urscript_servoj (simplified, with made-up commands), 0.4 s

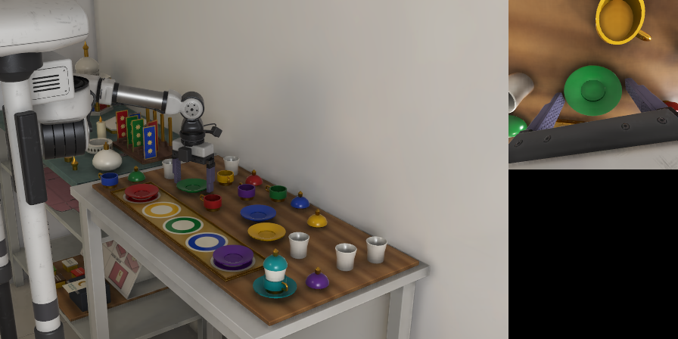R joints -77 92 101 108 91 79 128, 676 188 791, 0 0 -100, 34 -94 0, 104. Torso joints 596. Base. Camera -272 -1380 1555, 55 75 -37, 81 -59 1
servoj([-1.3398, 1.6090, 1.7583, 1.8905, 1.5919, 1.3819, 2.2423])
rq_move(14)
set_torso([0.596])
set_base([0.000, 0.000, 0.0000])

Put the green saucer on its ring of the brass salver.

servoj([-1.3385, 1.6036, 1.7661, 1.8890, 1.6000, 1.3754, 2.2415])
set_base([0.000, 0.000, 0.0001])
